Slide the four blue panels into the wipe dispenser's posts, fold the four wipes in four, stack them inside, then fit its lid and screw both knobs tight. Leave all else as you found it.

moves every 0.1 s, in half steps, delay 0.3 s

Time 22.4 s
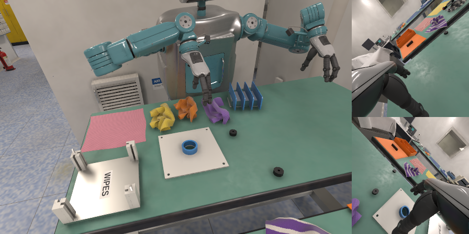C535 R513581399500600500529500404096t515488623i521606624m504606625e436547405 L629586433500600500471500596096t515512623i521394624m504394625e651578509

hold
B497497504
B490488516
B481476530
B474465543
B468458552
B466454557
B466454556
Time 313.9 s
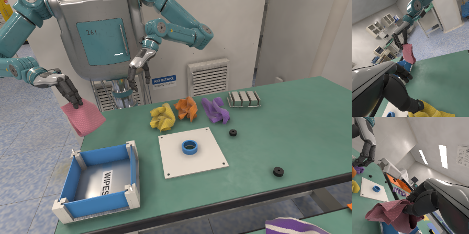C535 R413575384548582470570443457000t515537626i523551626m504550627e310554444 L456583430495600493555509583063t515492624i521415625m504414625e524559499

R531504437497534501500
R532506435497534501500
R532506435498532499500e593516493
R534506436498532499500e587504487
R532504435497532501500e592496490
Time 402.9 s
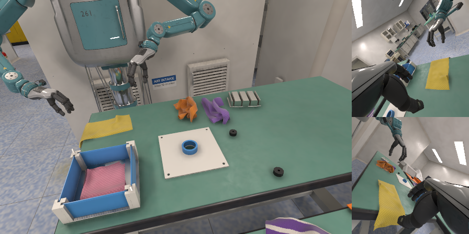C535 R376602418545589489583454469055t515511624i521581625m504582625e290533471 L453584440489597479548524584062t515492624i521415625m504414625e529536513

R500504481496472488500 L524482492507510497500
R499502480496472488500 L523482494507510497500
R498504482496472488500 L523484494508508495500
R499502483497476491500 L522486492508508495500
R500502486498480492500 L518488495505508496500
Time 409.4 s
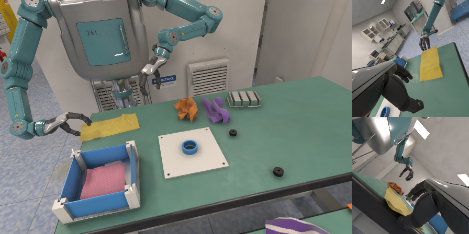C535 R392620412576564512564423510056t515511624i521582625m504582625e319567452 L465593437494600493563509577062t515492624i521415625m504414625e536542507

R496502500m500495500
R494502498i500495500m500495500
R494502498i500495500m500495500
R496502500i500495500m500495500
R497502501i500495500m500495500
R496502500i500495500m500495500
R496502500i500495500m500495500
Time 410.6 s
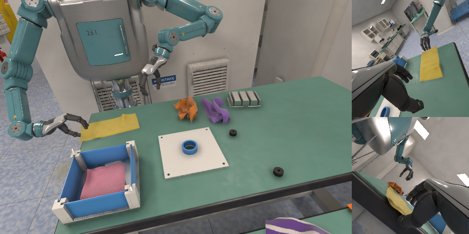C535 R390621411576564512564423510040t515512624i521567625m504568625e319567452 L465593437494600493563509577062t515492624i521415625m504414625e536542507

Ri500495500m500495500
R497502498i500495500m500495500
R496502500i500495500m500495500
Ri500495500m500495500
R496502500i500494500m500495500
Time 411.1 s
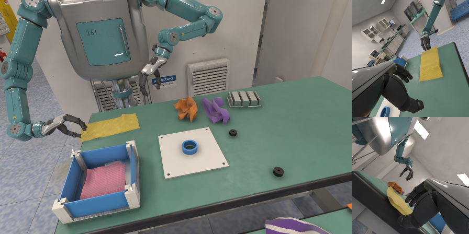C535 R389622411576564512563423510033t515511624i521560626m504560625e319567452 L465593437494600493563509577062t515492624i521415625m504414625e536542507

R496502500i500494500m500495500
Rt500508500i500498499m500499499
R498500499t500515499i499495497m500498498
Rt500509500i500498499m500498500
R500500500t500508500
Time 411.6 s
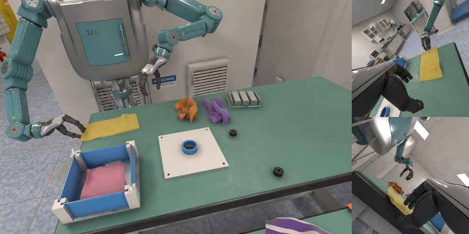C535 R388622411576564512564423510026t515511624i521552626m504553625e320567452 L465593437494600493563509577062t515492624i521415625m504414625e536542507

Rt500506500i501499500m500497501
Rt500507500m500495500
Rt500507500m500496500
Rt500507500
Rt500506500
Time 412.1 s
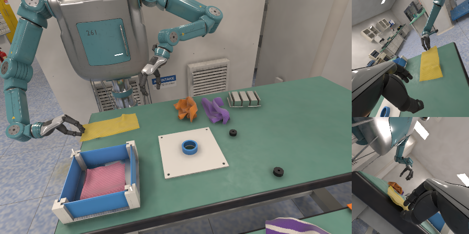C535 R388622411576564512564423510008t515526624i521549625m504550625e320567451 L465593437494600493563509577062t515492624i521415625m504414625e536542507

Rt500506500
Rt500506500
Rt500506500i500503501
Rt500506500
Rt500506500
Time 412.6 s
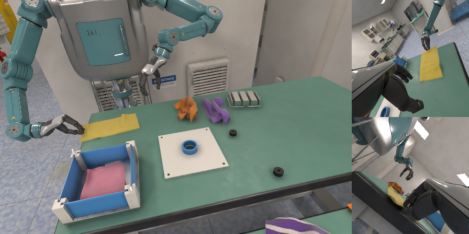C535 R388622411576564512564423510000t515534624i522548624m504547625e320567452 L465593437494600493563509577062t515492624i521415625m504414625e536542507

Rt500506500
Rt500507500
Rt500507499
Rt500507498i499496499m500498499
Rt501515494i498489496m501495497
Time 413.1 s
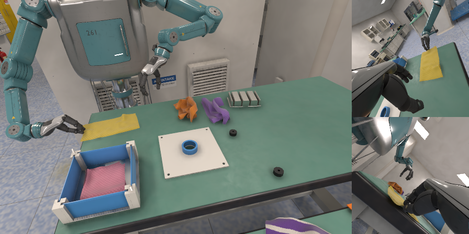C535 R388622411576564512564423510000t515540625i522551626m504547626e320567452 L465593437494600493563509577062t515492624i521415625m504414625e536542507

Rt502521492i498484494m501493496
Rt502521492m501493496
hold
R497500501
R491500499i495490495
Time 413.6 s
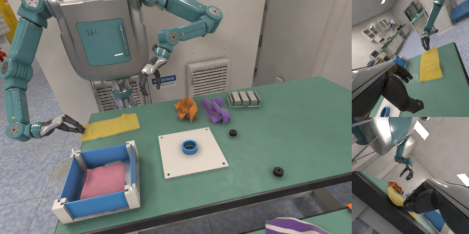C535 R388622411576564512564423510000t515544625i523549625m504547625e320567452 L465593437494600493563509577062t515492624i521415625m504414625e536542507

R488500497
R488500497
R489500498i496489495
R489500498
R492500497
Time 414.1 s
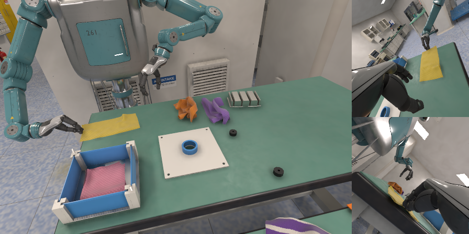C535 R386622411576564512564423510000t514547624i523548625m504547626e319567451 L465593437494600493563509577062t515492624i521415625m504414625e536542507

hold
Rt501496500i499501500m500503499
R500500500
Rm500502500
Rt502508497i498493497m500497499
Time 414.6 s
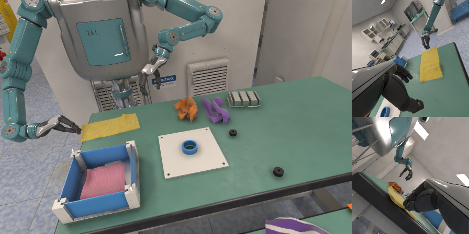C535 R384622410576564512563423510000t514547624i522549625m504548626e319567451 L465593437494600493563509577062t515492624i521415625m504414625e536542507

Rt502504499i499495499m500498500
Rt501501500i500498500m500500499
Rt501500500m500501500
Rt501499499i500499499
hold
Ri500501500
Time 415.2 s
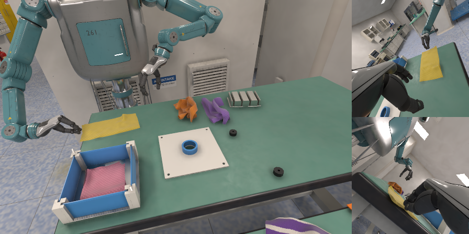C535 R384622410576564512564423510000t513545624i522551626m504550625e319567451 L465593437494600493563509577062t515492624i521415625m504414625e536542507

Rt501502499i500501500
Ri501503501
Rt501495501i502511503m499507501 L498504499500496500500
Rt501480502i502522503m499516502 L497508498503492499500
Rt501473501i503532502m499525501 L493514493503484499500
R497500501t501473500i500525500m501525500 L489522491503476499500
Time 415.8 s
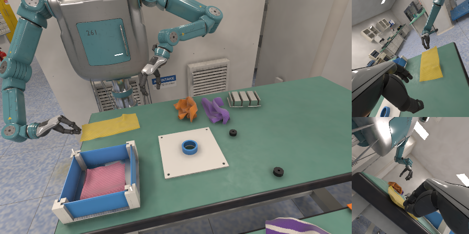C535 R384622410576564512564423510000t513543623i522549625m504551625e319567451 L465593437494600493563509577062t515492624i521415625m504414625e536542507

Ri498517498m501517499 L488526490504472498500
R497498501i498508498 L488526490504470498500
R498498499t500497500i498502498 L488528490504470498500
L488528490504470498500
R498500499t501501500 L488528490504470498500
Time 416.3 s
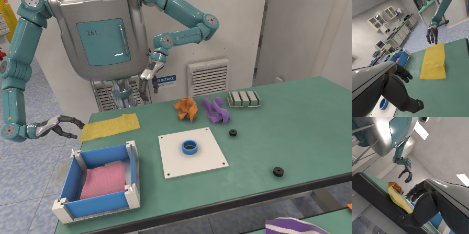C535 R384622410576564512564423510054t514512624i523582627m504581626e319567451 L462598435496600495547506588062t515492624i521415625m504414625e532550506

Rm501500499 L488528490504470498500
R497498501 L487528491504470498500
L488528490504470498500
R500502500 L486530489504470498500
R504504500 L485534490501472498500
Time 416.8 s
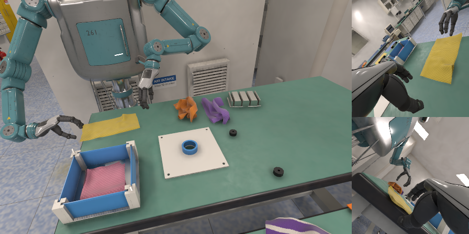C535 R383622410576564512564423510056t515511624i521582626m504582625e319566451 L459606432499600498521502598062t515492624i521415625m504414625e522563505

R509506501 L485536490501474498500
R512510503 L485536490501474498500
R515510503 L485536490500476500500
R518510502 L487534491498480499500
R521508504 L489528495498488499500
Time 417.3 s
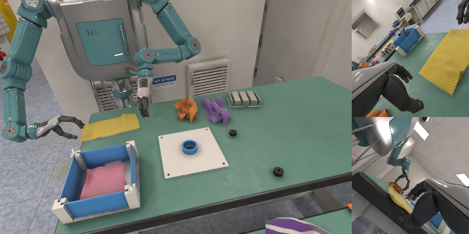C535 R384623410576564512564423510056t515511624i521582626m505582625e319567451 L456614429500600501495499600062t515492624i521415625m504414625e509573504

R521506504 L491522496500494500500
R517504504 L494514498
R513502501 L496508500
hold
hold
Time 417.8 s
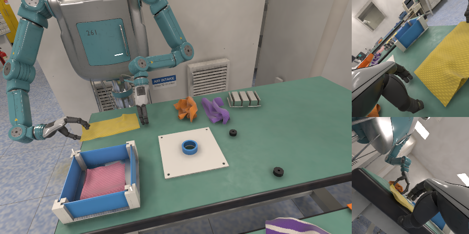C535 R389625411576564512564423510056t515511624i521582626m505582625e323568451 L453622428500600501482499598062t515492624i521415625m504414625e500578504

L500502500
hold
R500500500
L498502499
L494502498
L489502498
L487502499
L487502499
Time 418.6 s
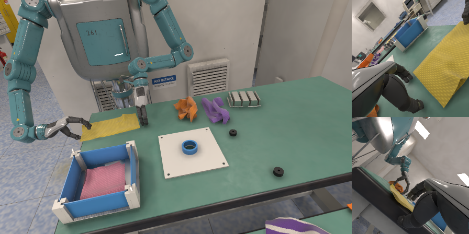C535 R390625412576564512564423510056t515511624i521582626m505582625e323568451 L452622428500600500482500598062t515492624i521415625m504415625e500578504

L488502497
L486502496
L485502497
L484502499
L485502497m499500501
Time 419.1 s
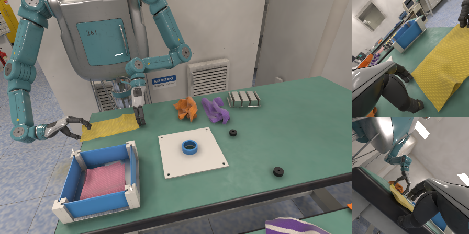C535 R390625412576564512564423510056t515511624i521582626m505582625e323569451 L449622427500600500482500598062t515492624i521415625m504415625e497579503

L488502497
L491502499
hold
Lm501499500
hold
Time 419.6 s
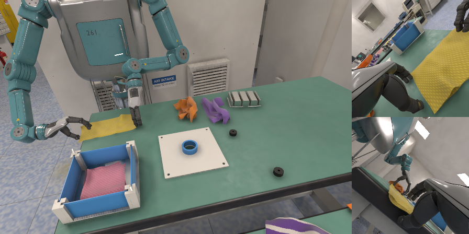C535 R390625412576564512564423510056t515511624i521582626m505582625e323568451 L445622426500600500482500598062t515492624i521414625m503415626e494580502

hold
R502500501 L496502500
R502500504 L494502498m501500500
R501500506 L492502497
R503498507 L489500498
R502494504 L491500499
R501490503 L494500498
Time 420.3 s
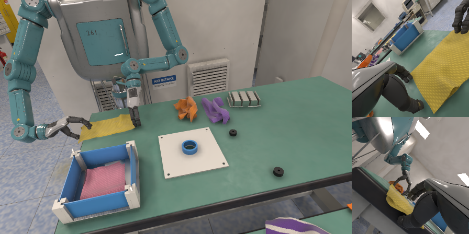C535 R391625412576564512564423510056t515511624i521582626m505582625e323569451 L444622426500600500482500598062t515492624i521414625m504414625e493580501

R499488502
R499484502
R500484500 Lm500499500
R500484500
R500486500
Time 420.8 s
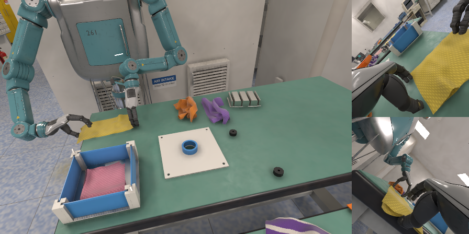C535 R391623413576564512564424510056t515511624i521582626m505582625e320568453 L443622426500600500482500598062t515492624i521414625m504415625e492581501

R500490500
R498496499
Lm500501500
hold
hold
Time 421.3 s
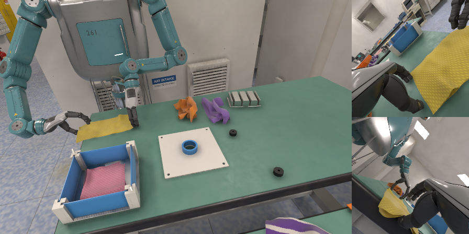C535 R391619413576564512564423510056t515511624i521582626m505582625e317567453 L443622426500600500482500598062t515492624i521414625m504414625e492581500

Rt500505500i500496499m500495500
hold
R498500499t500505500i500495500
R497500498t500504500i500495500m500495500
R496502500t500504500
R496502500t500504500i500495500m500496500
R496502500t500504500i500496500m500496500
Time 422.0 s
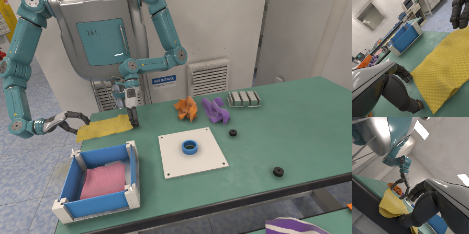C535 R391619413576564512564423510047t515516624i521578625m505578625e317567453 L443622426500600500482500598062t515492624i521414625m504415625e492581500

R497502498t500504500i500496500m500496500
R497502498t500504500i500496500m500496500
R497502501t500504500i500496500m500496500
R497502501t500504500i500496500m499496500
R496504500t500504500i500496500m499496500
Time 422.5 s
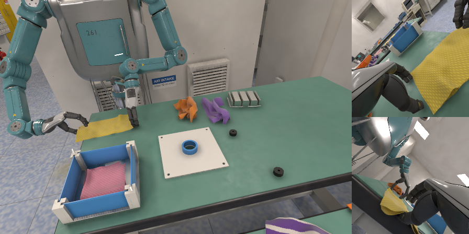C535 R389620412576564512563423510035t515521624i521571625m505571625e317567453 L443622426500600500482500598062t515492624i521414625m504415625e492581500

Rt500504500i500496500m500496500
R496502500t500504500i500496500m500495500
R496502500t500504500i500496500m500495500
R496502500t500504500i500496500m500495500
R496502500t500504500i500496500m500495500
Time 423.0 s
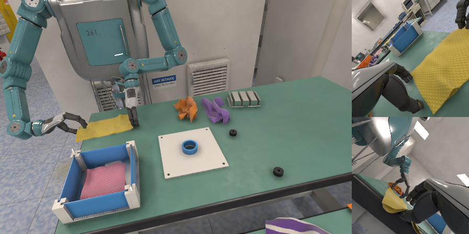C535 R389620412576564512564423510024t515527624i521565625m504565625e317567453 L443622426500600500482500598062t515492624i521414625m504415625e492581500

Rt499504500i500496500m500495500
R498502499t499504500i500496500m500495500
R498502499t500504500i500495500m500495500
R498502499t500505500i500495500m500495500
Rt500505500i500495500m500495500
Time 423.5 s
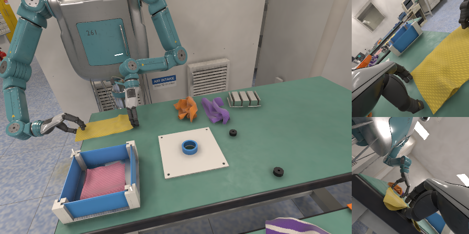C535 R387621412576564512564423510011t515532624i521559625m504558625e317567453 L443622426500600500482500598062t515492624i521414625m504415625e492581500

Rt500505500i500495500m500495500
Rt500505500i500495500m500495500
Rt500506500i500494499
Rm500498499
Rt501512496i499492497m501495497
